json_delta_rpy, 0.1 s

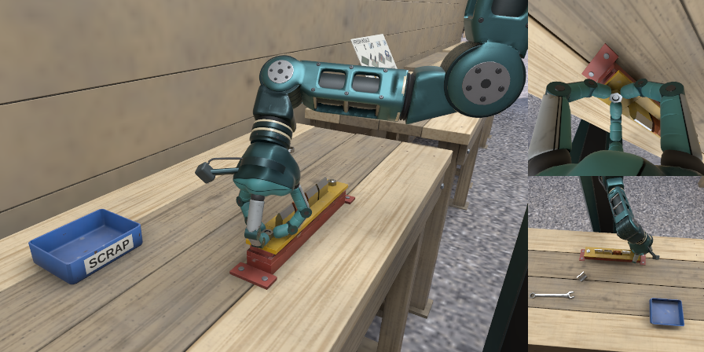R 372 31 49, 0 0 -100, -20 -98 1, 17, tips 0 -17 136, 14 8 136, -15 9 136. Base. Camera 302 563 389, 13 -91 -40, -99 -15 1

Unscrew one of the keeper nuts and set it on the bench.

{"arm": {"rotation": {"roll": -0.1, "pitch": -0.1, "yaw": -11.4}, "grip": 0.11, "thumb": {"thumb_x": 0.0, "thumb_y": 2.2, "thumb_z": 0.1}, "index": {"index_x": -3.1, "index_y": -1.5, "index_z": -0.5}, "middle": {"middle_x": 2.3, "middle_y": -1.3, "middle_z": -0.5}}}
